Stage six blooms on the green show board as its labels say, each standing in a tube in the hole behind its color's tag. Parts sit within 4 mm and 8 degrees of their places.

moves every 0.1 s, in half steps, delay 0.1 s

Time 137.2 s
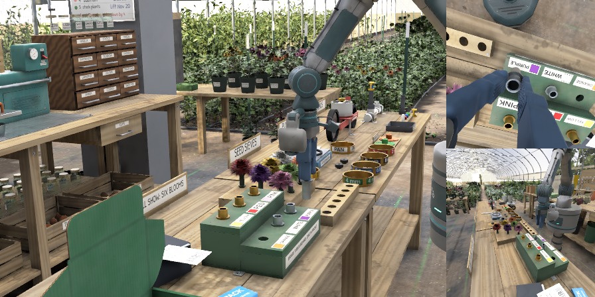C513 R545615623500600501456501410023e608480628

R436500409
R437500410
R437498410
R437498410
R437498410
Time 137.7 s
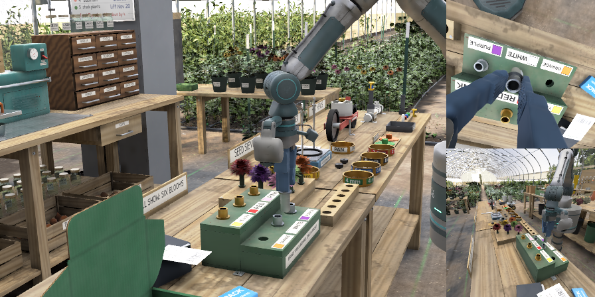C513 R529615600500600501456501410023e600490616

R438500412
R444504420
R460516444
R478522468
R493516490
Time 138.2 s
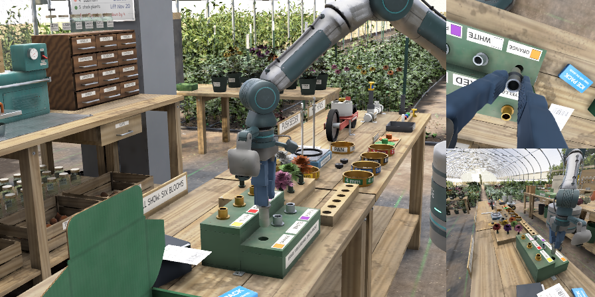C513 R516618583500600500456501410023e592502607

hold
hold
hold
R501498502
R501506502
R503520501
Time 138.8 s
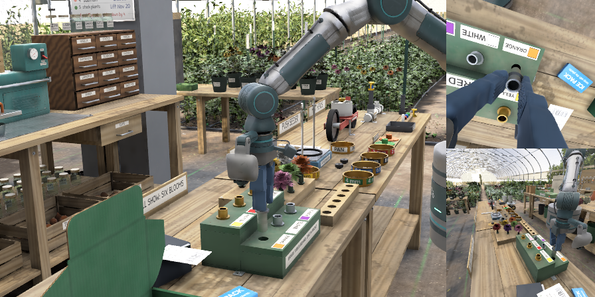C513 R516619582500600500457500410023e592502607

R504530503
R504532503
R504540503
R504554503
R503556501
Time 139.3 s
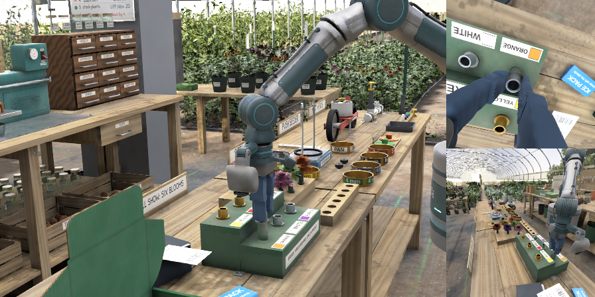C513 R516626582500600500457500410023e590507606

R501546502
R503526501501500502513
R502508499
hold
R500498500
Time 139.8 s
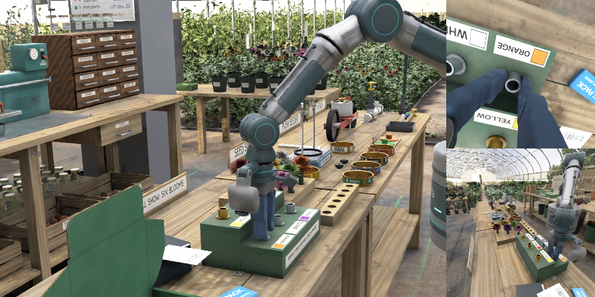C513 R516637582500600501457500410034e587512605

hold
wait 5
R503496505
hold
hold
hold
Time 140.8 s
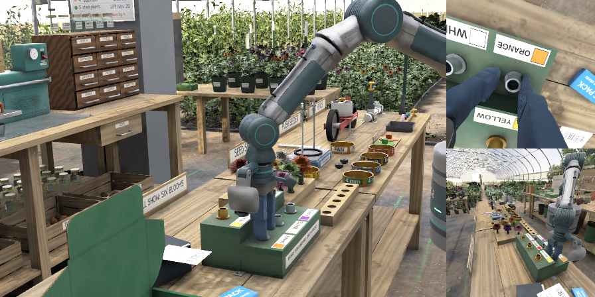C513 R516637582500600501456500410036e587512605

R503476501
R503450501
R502416504
R503400512500500500503
R507406534498506501500
R514432557498514501507
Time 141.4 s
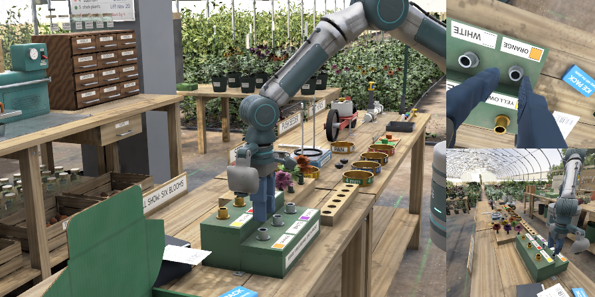C513 R516623583499600501457500410038e591504607

R520464582498526501500
R521486595499534503507
R525498608499538503500
R525500614499538503506
R528500618500538503500
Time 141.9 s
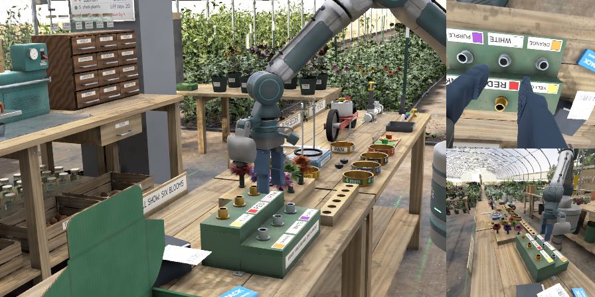C513 R520614603497600499438498422052e597492618

R527502619500536503506
R528502618500536503500
R527502617500538503507
R527500617499538504500
R527500617500538504506
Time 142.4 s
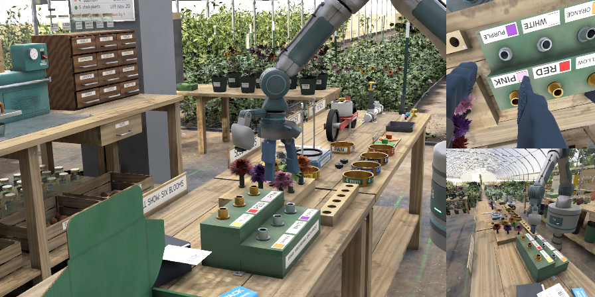C513 R527615632494600499416495446072e600487633

R527502617501536503500
R528502616501536503512
R527502618500538504500
R528502618501538504500
R527502616501538502500
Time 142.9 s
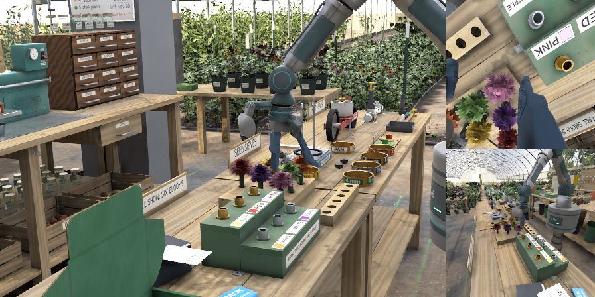C513 R534616665490600500402491480090e605484651

R527502616502538502500
R526502615500538504500
R528502615500536504500
R528500615500536504500
R527500614502536504500
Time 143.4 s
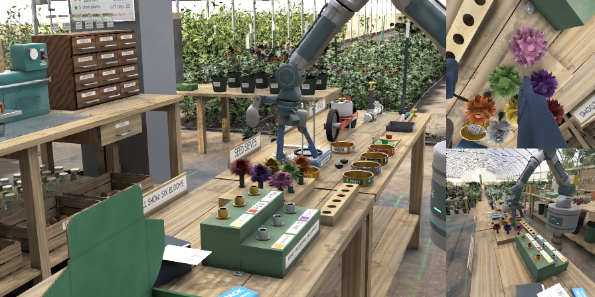C513 R540617692488599502401488510090e608486663

R526500613501536504500
R524502605500534502500
R519500584501528502500
R514500557503520501500
R509498527503510501500
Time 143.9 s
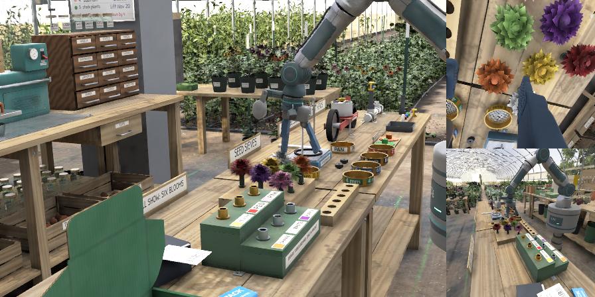C513 R545618719487599505409486538090e611489676

R504496509
R502496499
hold
R501498497500500500500
R503506496
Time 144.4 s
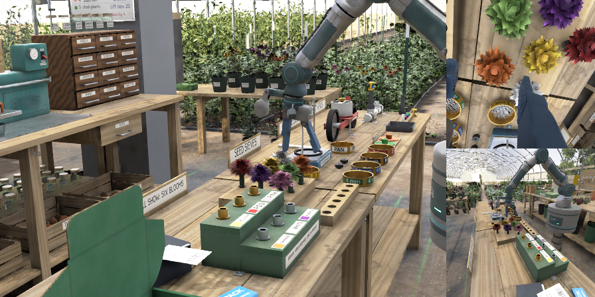C513 R546618723487599507411485542090e611490678

R505524497
R507546497
R505562497
R504560498
R504546498
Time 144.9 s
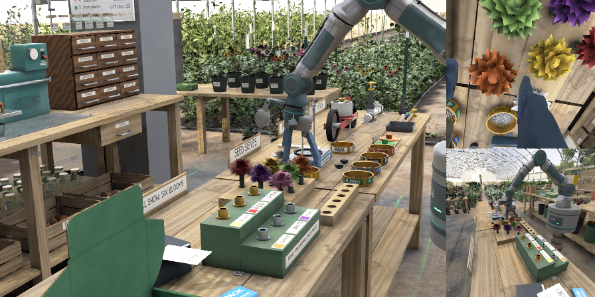C513 R547630723487599506411486542090e607496681

R501524497
R501508497
R503498496501500502485
R513498494
R514498493
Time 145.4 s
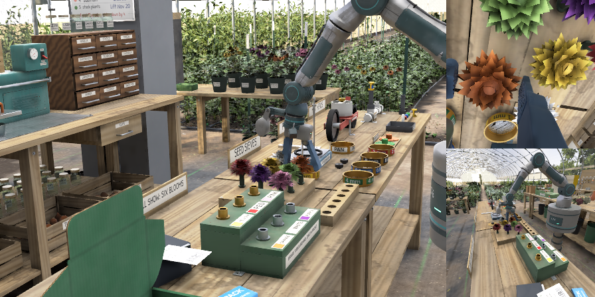C513 R547634723487599507411485542090e606498682

hold
R503496496
hold
hold
hold
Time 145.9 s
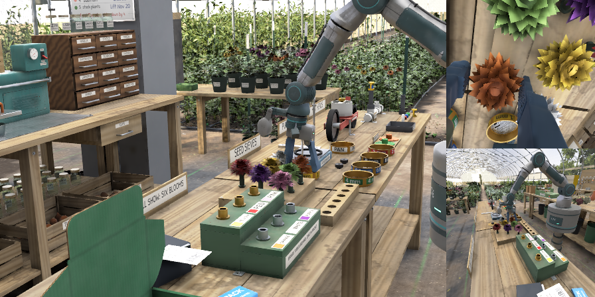C513 R549634722487599507411485542076e607498682

hold
hold
hold
R500496496
hold
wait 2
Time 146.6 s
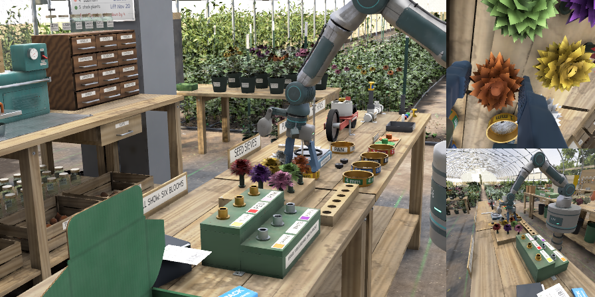C513 R548634722487599507411485542076e607498682

R501482497
R501462497
R501434497
R504412498
R502394499
R501386497
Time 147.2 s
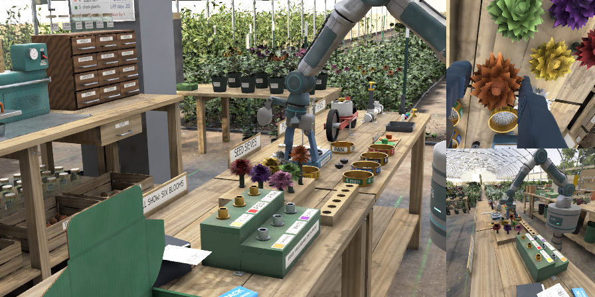C513 R548623722486599507411485542075e611491678

R498384492
R494390478
R485424445
R475462410
R469490388
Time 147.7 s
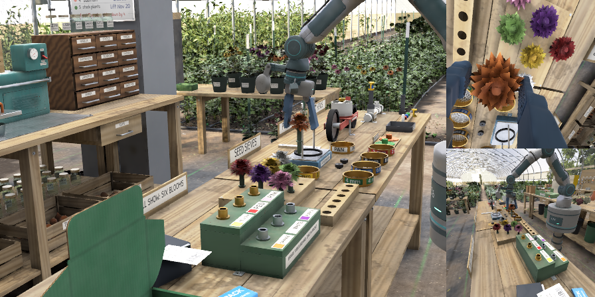C513 R547597717486599507411484542075e620478669

R468496385
R470498386
R470498386
R468496385
R468496385
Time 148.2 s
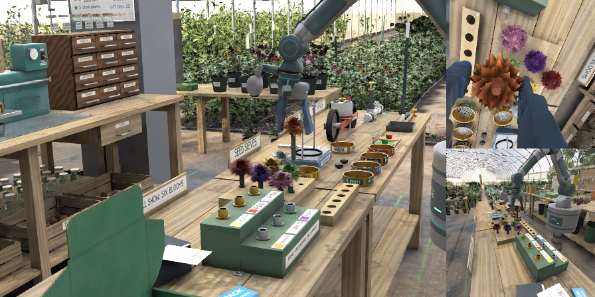C513 R538596687486599507411485542076e617475653

R468498385
R468498387
R468498387
R469498387
R468498387
